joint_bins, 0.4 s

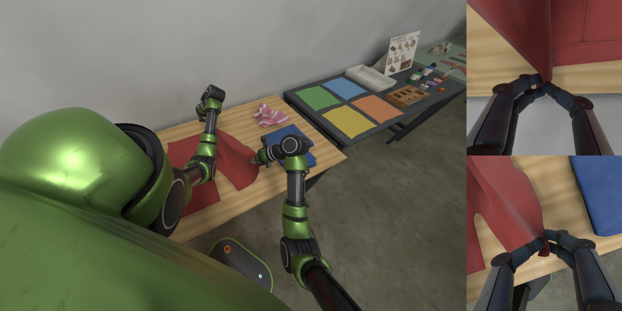R joints -35 25 103 44 -108 92, 494 165 949, 30 25 -92, 71 -70 4, 0, tips 0 -7 141, 12 7 144, -12 7 144. L joints 27 33 85 -41 -108 -82, 592 565 919, 29 17 -94, -69 72 -8, 0, tips 0 4 143, 12 -10 146, -12 -3 145. Torso joints 563. Base. Head 34 54. Camera 95 43 1559, 48 33 -81, 57 -82 0

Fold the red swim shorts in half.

114 124 148 120 131 140 0 128 128 128 128 128 128 128 128 128 137 119 152 132 127 121 0 128 128 128 128 128 128 128 128 128 128 128 128 128 128 128
